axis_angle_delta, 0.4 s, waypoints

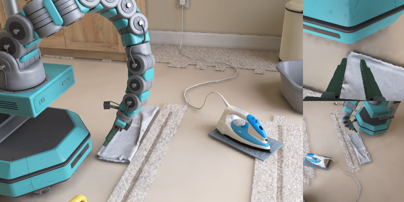R 289 122 78, -56 -11 -82, -19 98 0, 32. Camera 864 -912 885, -30 83 -48, 95 31 -5

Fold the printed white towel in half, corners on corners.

position: -3.8 -1.2 -4.7; rotation: -0.03 -0.08 1.00 2.6
